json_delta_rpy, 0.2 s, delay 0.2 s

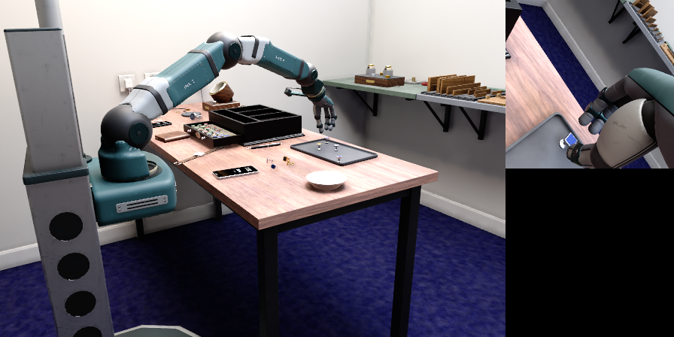R 782 265 62, 6 -2 -100, 92 38 5, 24, tips 15 27 124, 21 66 125, 4 67 125. Base. Camera -80 -1011 419, 39 87 -31, 91 -42 -3

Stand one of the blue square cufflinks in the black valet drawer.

{"arm": {"position": {"x": 0.8, "y": 0.1, "z": -1.6}, "rotation": {"roll": 0.2, "pitch": 0.1, "yaw": -0.7}, "grip": 0.26}}
